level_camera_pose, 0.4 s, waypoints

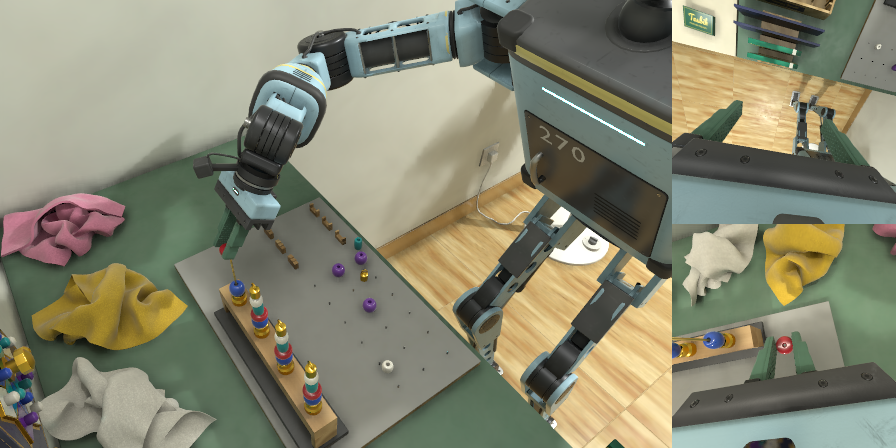R -181 636 570, -43 86 -29, -57 0 82, 23. L 391 391 252, 0 100 0, -57 0 82, 110. Base. Camera 743, 0 72 70, 100 0 0
R455659393457586471443500582023 L598598313500600500443500582110 B500500500

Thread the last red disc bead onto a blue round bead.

R467643381457586471443500582013
